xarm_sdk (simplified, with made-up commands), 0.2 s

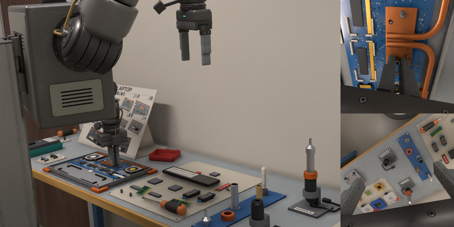R 369 -113 1291, 0 0 -100, 0 100 0, 110. L 317 560 834, 0 0 -100, 99 16 0, 8. Base. Camera -190 -1300 1457, 37 90 -23, 92 -39 -6
right.set_servo_cartesian([368.8, -113.5, 1291.5, 180.0, 0.0, -180.0])
right.set_gripper_position(850)
left.set_servo_cartesian([317.0, 559.7, 833.7, 179.8, 0.1, 99.2])
left.set_gripper_position(64)
base.move(0.0, 0.0, 0.0)

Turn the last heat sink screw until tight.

right.set_servo_cartesian([369.1, -113.7, 1291.3, 179.9, 0.0, -180.0])
left.set_servo_cartesian([317.2, 559.9, 833.5, 179.9, 0.1, 82.3])
left.set_gripper_position(54)
